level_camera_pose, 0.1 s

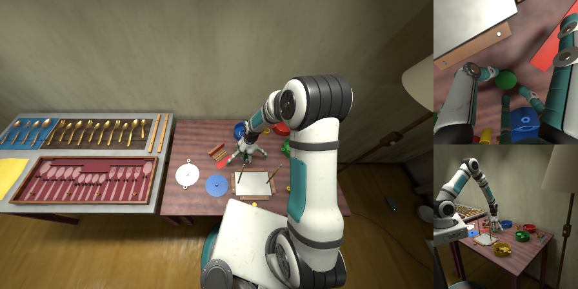R 165 817 455, 0 100 0, -19 0 98, 54, tips 0 -35 147, 112 -37 129, 20 28 147, -21 28 147, -112 -36 129. Base. Camera 847, 0 84 54, 100 0 0
R541704364500600500481500598054t500500500i500500500m500500500r500500500l500500500 B500500500

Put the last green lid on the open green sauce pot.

R541707364500600500481500598055t500499500i500501500m500501500r499501500l500500501
